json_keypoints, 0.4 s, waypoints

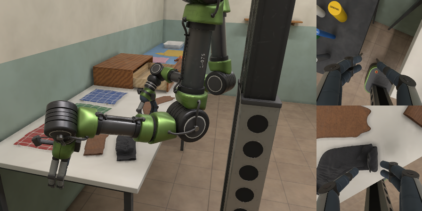R 352 -275 80, 2 3 -100, -54 -84 -4, 49, tips 0 -33 145, 12 33 147, -12 33 146. L 434 373 150, 20 6 -98, 26 -97 0, 34, tips 0 26 145, 12 -25 147, -12 -25 147. Base. Camera 21 938 642, 20 -91 -37, -97 -23 3
{"right": {"points": [349.3, -279.0, 200.3, 370.7, -245.8, 81.8, 333.4, -304.1, 79.0], "thumb": [0.0, -33.4, 145.2], "index": [11.5, 33.0, 146.6], "middle": [-11.5, 32.9, 146.3]}, "left": {"points": [409.2, 366.4, 267.4, 440.6, 347.1, 150.0, 426.6, 399.0, 150.1], "thumb": [0.0, 26.0, 145.4], "index": [11.5, -25.1, 146.7], "middle": [-11.5, -24.6, 146.6]}, "base": [0.0, 0.0, 0.000]}

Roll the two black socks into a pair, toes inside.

{"right": {"points": [338.0, -300.3, 187.1, 362.2, -261.9, 72.0, 329.7, -312.5, 64.3], "thumb": [0.0, -29.0, 144.7], "index": [11.5, 29.0, 146.1], "middle": [-11.5, 29.4, 145.9]}, "left": {"points": [409.0, 366.6, 267.3, 440.4, 347.2, 150.0, 426.4, 399.3, 150.0], "thumb": [0.0, 25.9, 145.5], "index": [11.5, -24.9, 146.8], "middle": [-11.5, -24.9, 146.7]}, "base": [0.0, -0.1, 0.000]}
